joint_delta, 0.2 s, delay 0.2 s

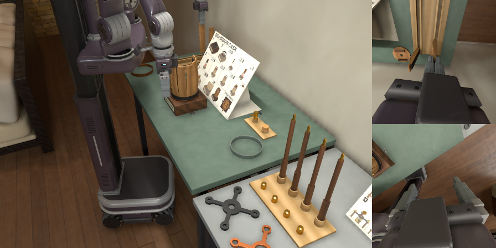R joints 48 4 20 123 0 33 -48, 249 -401 1109, 0 0 -100, 0 -100 0, 94. L joints 35 40 21 75 0 44 159, 446 459 1027, 0 0 -100, -23 97 0, 6. Torso joints 830. Base. Camera 299 -1392 1684, 1 80 -60, 100 -4 -4

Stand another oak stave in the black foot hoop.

R500500500500500500499500 L454356543643501461213494 B500500500
